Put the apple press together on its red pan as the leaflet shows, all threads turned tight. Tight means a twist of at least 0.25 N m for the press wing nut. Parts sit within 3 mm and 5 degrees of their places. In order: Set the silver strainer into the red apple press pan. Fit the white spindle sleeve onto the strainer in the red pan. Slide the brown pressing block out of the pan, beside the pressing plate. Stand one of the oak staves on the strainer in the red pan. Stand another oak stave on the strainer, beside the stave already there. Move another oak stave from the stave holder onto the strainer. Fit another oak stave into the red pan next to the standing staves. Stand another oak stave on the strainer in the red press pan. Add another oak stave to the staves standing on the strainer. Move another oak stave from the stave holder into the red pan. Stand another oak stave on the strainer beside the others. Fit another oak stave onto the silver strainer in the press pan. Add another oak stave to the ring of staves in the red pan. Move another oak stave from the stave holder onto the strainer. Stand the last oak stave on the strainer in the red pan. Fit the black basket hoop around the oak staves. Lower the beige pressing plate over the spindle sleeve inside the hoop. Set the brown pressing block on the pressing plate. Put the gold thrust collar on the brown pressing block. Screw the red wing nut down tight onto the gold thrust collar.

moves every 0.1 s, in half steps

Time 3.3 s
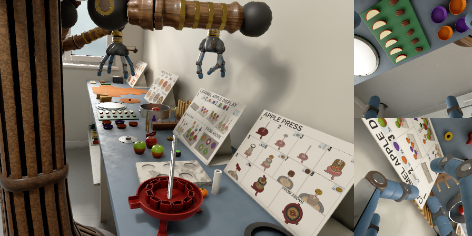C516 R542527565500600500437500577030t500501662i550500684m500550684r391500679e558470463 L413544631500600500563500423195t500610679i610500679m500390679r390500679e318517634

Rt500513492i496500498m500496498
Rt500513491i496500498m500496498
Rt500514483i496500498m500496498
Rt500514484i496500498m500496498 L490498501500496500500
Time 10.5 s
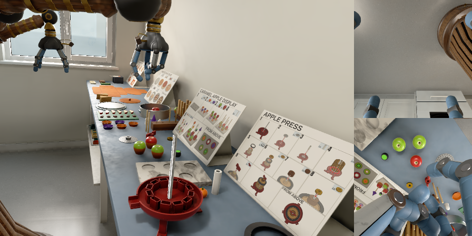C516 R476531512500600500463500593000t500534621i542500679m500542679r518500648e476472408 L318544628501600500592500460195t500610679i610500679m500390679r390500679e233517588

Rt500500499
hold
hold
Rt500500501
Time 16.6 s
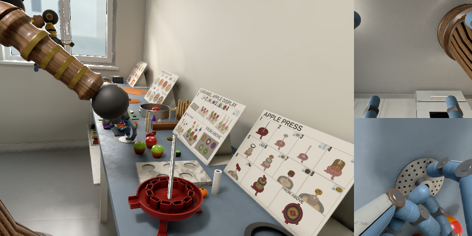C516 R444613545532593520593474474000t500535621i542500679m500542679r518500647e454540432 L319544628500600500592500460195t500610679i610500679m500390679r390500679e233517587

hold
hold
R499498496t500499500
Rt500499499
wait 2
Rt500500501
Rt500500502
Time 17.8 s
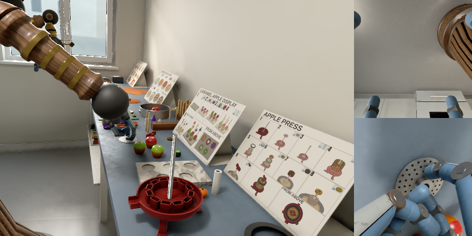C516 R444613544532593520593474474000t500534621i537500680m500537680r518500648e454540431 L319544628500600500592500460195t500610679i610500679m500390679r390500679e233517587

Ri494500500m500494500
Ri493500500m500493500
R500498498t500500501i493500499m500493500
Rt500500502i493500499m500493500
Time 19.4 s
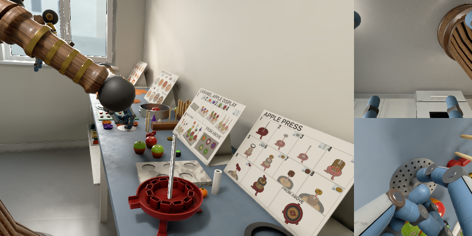C516 R444594544532593520593474474000t500535621i525496679m495525679r518500648e458534432 L319544628500600500592500460195t500610679i610500679m500390679r390500679e233517587

R511408470e524464486
R521420446498502500500e522468462
R531440423e517476434
R534458409500504500500e511482415
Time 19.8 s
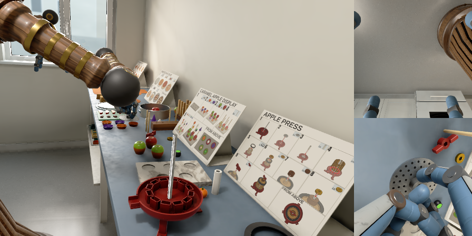C516 R449579531532593520593474473000t500535621i525496679m495525679r518500648e463528423 L319544628500600500592500460195t500610679i610500679m500390679r390500679e233517587

R538468404e507484405
R537472402498504500500e501486404
R537472402e497482403
R538472404e492478400
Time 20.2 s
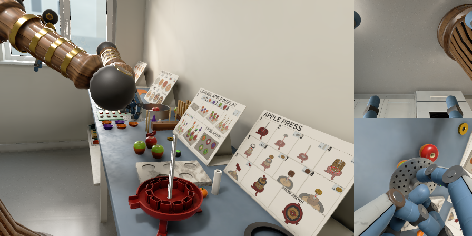C516 R458573511533593519592474471000t500535621i525496679m495525679r518500648e463524401 L319544628500600500592500460195t500610679i610500679m500390679r390500679e233517587

R538474404498504500500e486478399
R537472402e480478400
R537472402498504500500e475476397
R538472404e470474400
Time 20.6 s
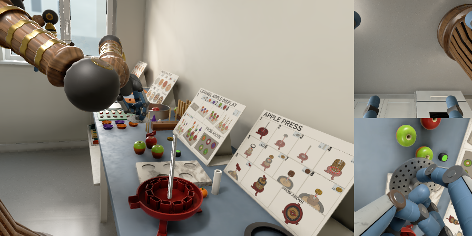C516 R465568492533593518591473470000t500535621i525496679m495525679r518500648e458519378 L319544628501600500592500460195t500610679i610500679m500390679r390500679e233517587

R536472404500504500500e462472403
R538472404e457472406
R538472404e451472409
R536472404498504500500e450470413
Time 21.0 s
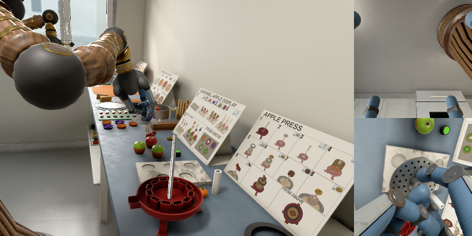C516 R474561469533593518591473468000t500535621i525496679m495525679r518500648e448514356 L319544628500600500592500460195t500610679i610500679m500390679r390500679e233517587

R536472404e445472420
R538472404500504500500e440474423
R538474404e436474428
R536474404498502500500e437474432
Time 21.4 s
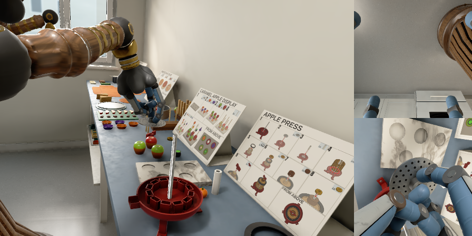C516 R483555448534593517590474466000t500535621i525496679m495525679r518500648e435508338 L319544628500600500592500460195t500610679i610500679m500390679r390500679e233517587

R536472404498504500500e441470441
R536472406e440474446
R536472406500504500500e438478450
R536472404e442478458
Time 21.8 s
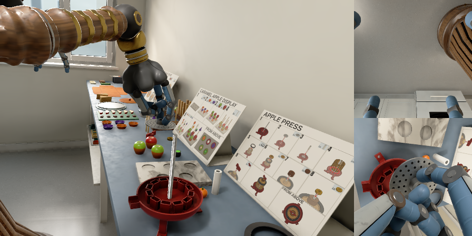C516 R491550427534593516589474464000t500535621i525496679m495525679r518500648e421502326 L319544628500600500592500460195t500610679i610500679m500390679r390500679e233517587

R534470407e444478461
R534472407500504498500e450482470
R536474406e455482476
R529488426e464490482
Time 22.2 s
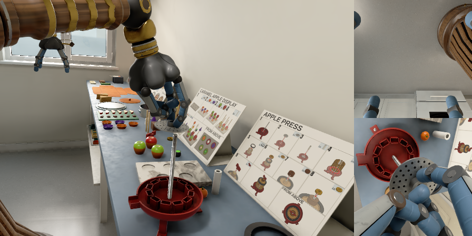C516 R498544409534593516589473462000t500535621i525496679m495525679r518500648e409498319 L319544628500600500592500460195t500610679i610500679m500390679r390500679e233517588

R515508457500502500500e478502492
R503516483
R499508496
hold
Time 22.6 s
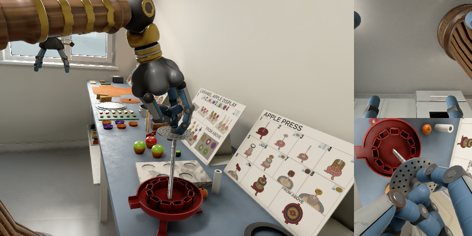C516 R501547403534593515588474461000t500535621i525496679m495525679r518500648e406499318 L319544628500600500592500460195t500610679i610500679m500390679r390500679e233517587

hold
R498496498
hold
R499500504
R500506512
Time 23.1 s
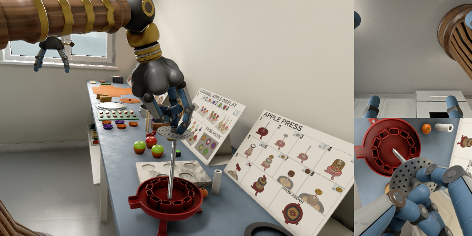C516 R501547404534593515588474461000t500535621i525496679m495525679r518500648e406499318 L319544628500600500592500460195t500610679i610500679m500390679r390500679e233517588

R499512514
R497516509
R498512502
R498504498
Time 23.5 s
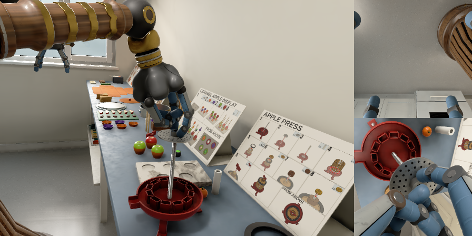C516 R501550406534593515588474461000t500535621i525496679m495525679r518500648e408501319 L319544628500600500592500460195t500610679i610500679m500390679r390500679e233517587

hold
hold
R498498500
hold
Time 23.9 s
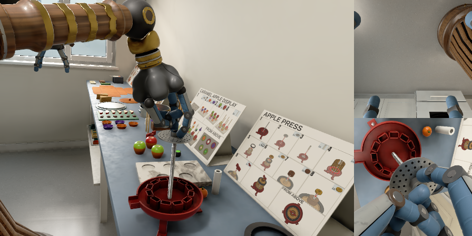C516 R501550406534593515588474461000t500535621i525496679m495525679r518500648e408501319 L319544628500600500592500460195t500610679i610500679m500390679r390500679e233517587

hold
R496498501
hold
hold
hold
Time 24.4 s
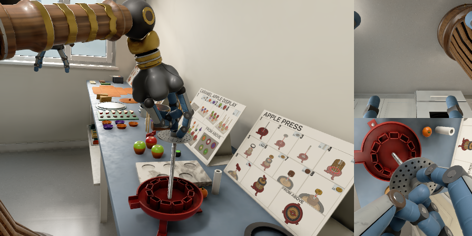C516 R501550406534593515588474461000t500535621i525496679m495525679r518500648e408501319 L319544628500600500592500460195t500610679i610500679m500390679r390500679e233517587

R498508500
R498522500
R498536500e494516501
R498546498
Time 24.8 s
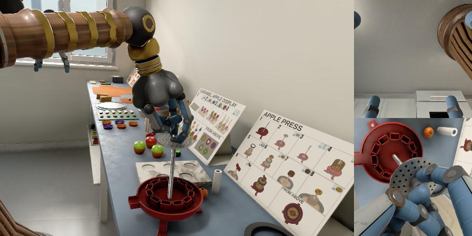C516 R501555406534593515588474461000t500535621i525496679m495525679r518500648e407504320 L319544628500600500592500460195t500610679i610500679m500390679r390500679e233517588

R496548499
R496548499
R496550499
R498550498e491524506
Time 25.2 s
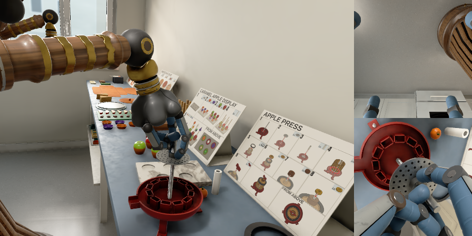C516 R501566406534593515588474461000t500535621i525496679m495525679r518500648e405511321 L319544628500600500592500460195t500610679i610500679m500390679r390500679e233517588

R498550500e493522505
R498548498e491524506
R498548498e489528508
R496550499e489526508
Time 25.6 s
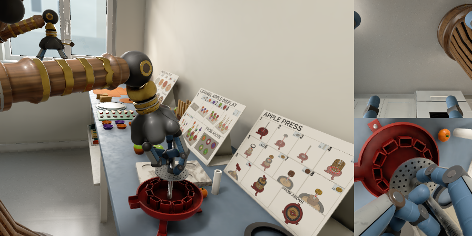C516 R501578406534593515588474461000t500535621i525496679m495525679r518500648e403516322 L319544628500600500592500460195t500610679i610500679m500390679r390500679e233517588

R496550501
R498550500
R498548498
R498548498
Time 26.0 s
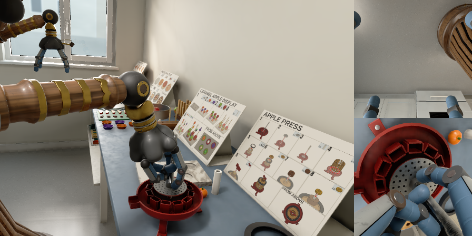C516 R501589406535592515588473462000t500535621i525496679m495525679r518500648e400522324 L319544628500600500592500460195t500610679i610500679m500390679r390500679e233517588

R500540498
R500528498e501508504
R498518498500500502500
R498512498
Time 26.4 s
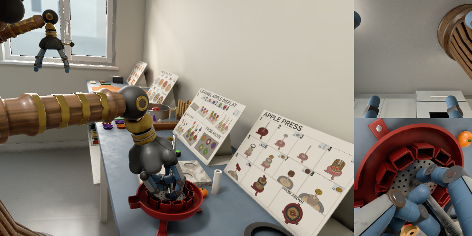C516 R501596406535593515588473462000t500535621i525496679m495525679r518500648e400525326 L319544628500600500592500460195t500610679i610500679m500390679r390500679e233517588

hold
hold
Ri500507500m509500500
Rt500499500i500509500
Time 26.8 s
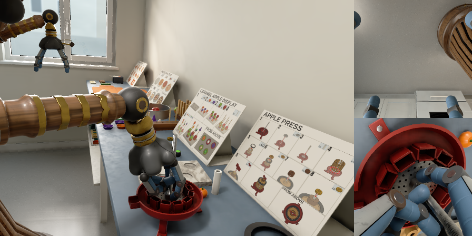C516 R501597406535593515588473462000t500535621i525496679m495525679r518500648e400526326 L319544628500600500592500460195t500610679i610500679m500390679r390500679e233517588

Rt500499499i506504500m505506500
Ri506501500m502506500
Ri506497499m498506499
Rt500500502i506495499m494506499
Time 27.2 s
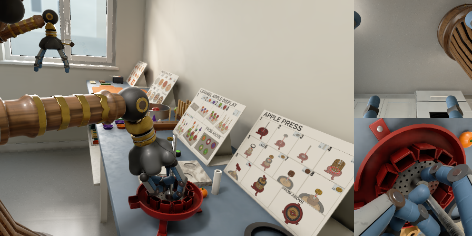C516 R501597406535593515588473462000t500534619i532499679m499532680r518500648e400526326 L319544628500600500592500460195t500610679i610500679m500390679r390500679e233517588

Ri506498499m497506499
Ri507501500m501506500
Ri505503500m504504500
Ri503503500
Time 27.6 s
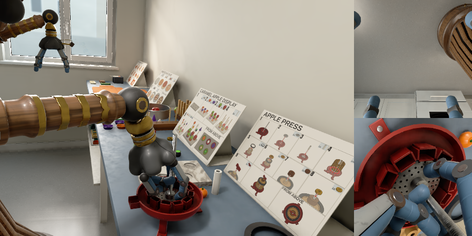C516 R501597406535593515588473462000t500534621i539498679m497539679r518500648e399526326 L319544628500600500592500460195t500610679i610500679m500390679r390500679e233517588

Rt500500499i501502500m502501500
hold
hold
R498482498t500500501
R497460496t500500502
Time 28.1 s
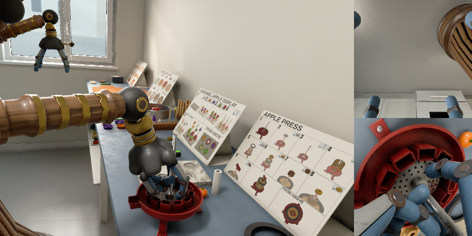C516 R501596406535593515588473462000t500534620i540500679m499539679r518500648e400525325 L319544628500600500592500460195t500610679i610500679m500390679r390500679e233517588

R495434497
R493418497e511456484
R493410497e513450481
R494410499e513452483
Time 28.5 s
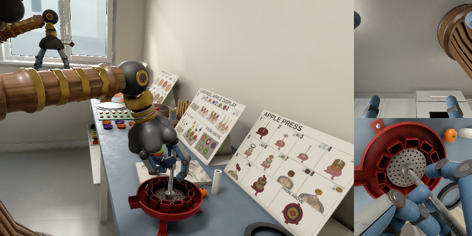C516 R500579405535593515588473461000t500535621i540500679m499539679r518500648e401517322 L319544628500600500592500460195t500610679i610500679m500390679r390500679e233517588

R494412499t500499500e514454485
R493412497t500499499e514450487
R493412497t500499500e512452488
R494414499e512454490
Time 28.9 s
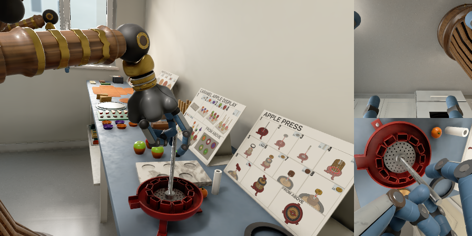C516 R499563405534593515588473461000t500534620i540500679m499539679r518500648e404506319 L319544628500600500592500460195t500610679i610500679m500390679r390500679e233517588

R496430499t500500502e511460492
R496450499
R498474498
hold
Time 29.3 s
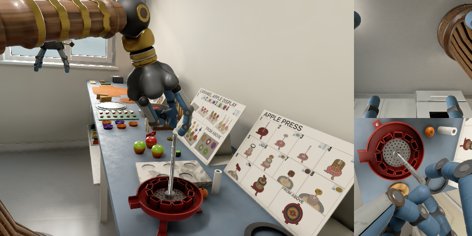C516 R498549405534593515588474462000t500534621i540500679m499539679r518500648e405500318 L319544628500600500592500460195t500610679i610500679m500390679r390500679e233517588

hold
R498498500t500500499
Rt500495510i494500500m501493500r495500507
Rt500490524r491500510
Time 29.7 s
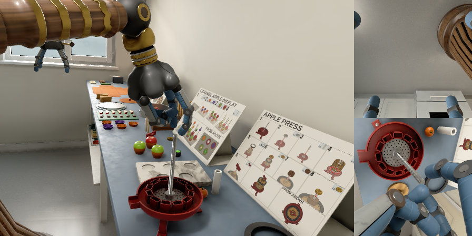C516 R498549405534593515589474462000t500534621i539500679m499539679r517500649e406500318 L319544628500600500592500460195t500610679i610500679m500390679r390500679e233517588

Rt500489524i493500500r491500510
Rt500491513r490501509
Rt500491509r489502509
Rt500490509r489502508
